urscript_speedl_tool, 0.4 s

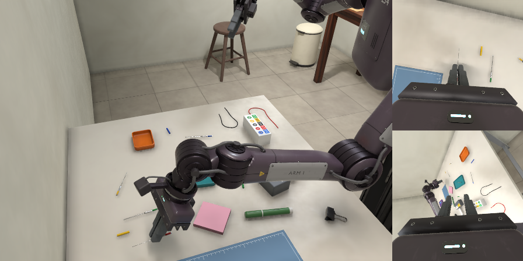R 114 383 1046, -41 58 -70, 11 80 59, 30. L -92 613 432, -40 90 -17, -40 0 92, 3. Base. Camera 673, 0 60 80, 100 1 0

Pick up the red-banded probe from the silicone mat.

speedl(in_tool([-0.002, 0.000, 0.002, -0.01, -0.03, 0.04]), a=5) # right
rq_move(185) # right
speedl(in_tool([-0.014, 0.018, -0.021, -0.02, -0.02, -0.05]), a=5) # left
rq_move(255) # left
set_base([0.000, 0.000, 0.000])
